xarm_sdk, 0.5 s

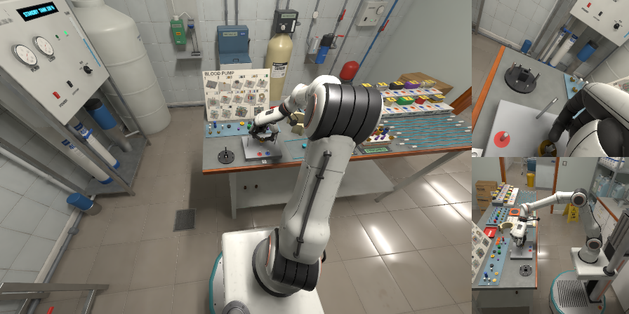R 615 -62 71, -2 0 -100, 39 92 -1, 11, tips 25 43 155, 25 86 157, 9 64 89, -15 61 79, -31 59 72. Base. Camera 18 147 671, 63 -7 -77, -11 -99 0
arm.set_servo_cartesian([615.4, -62.1, 70.8, -179.5, -1.1, 157.3])
arm.set_gripper_position(66)
arm.move_thumb(24.5, 43.1, 154.7)
arm.move_index(25.4, 85.9, 156.7)
arm.move_middle(8.7, 64.1, 89.1)
arm.move_ring(-14.6, 60.8, 79.3)
arm.move_little(-31.3, 59.3, 72.3)
base.move(0.0, 0.0, 0.0)

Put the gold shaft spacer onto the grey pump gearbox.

arm.set_servo_cartesian([615.6, -62.7, 57.7, -179.5, -1.1, 157.3])
arm.set_gripper_position(0)
arm.move_thumb(25.0, 47.3, 153.4)
arm.move_index(26.3, 81.8, 154.9)
arm.move_middle(8.8, 64.2, 89.0)
arm.move_ring(-14.9, 61.3, 79.0)
arm.move_little(-30.6, 59.2, 72.3)
base.move(0.1, 0.0, 0.0)
